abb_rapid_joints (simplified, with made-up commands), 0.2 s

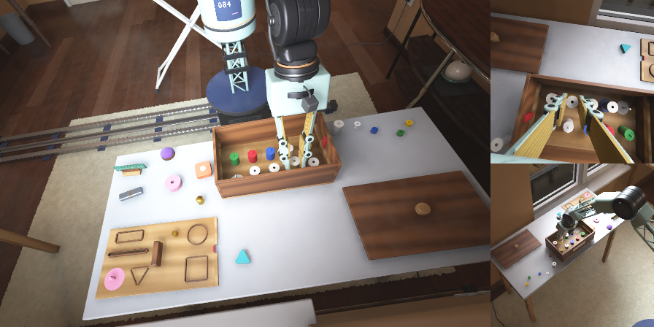R joints -6 59 83 -6 23 13, 1018 98 820, 27 -1 -96, -2 -100 0, 28. Torso joints 160. Camera 1353 -27 1363, -54 -2 -84, 13 99 -10
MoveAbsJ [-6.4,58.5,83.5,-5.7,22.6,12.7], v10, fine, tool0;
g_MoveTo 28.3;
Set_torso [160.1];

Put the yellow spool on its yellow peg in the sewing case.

MoveAbsJ [-6.4,59.3,83.5,-5.9,21.6,12.9], v80, fine, tool0;
g_MoveTo 20.8;
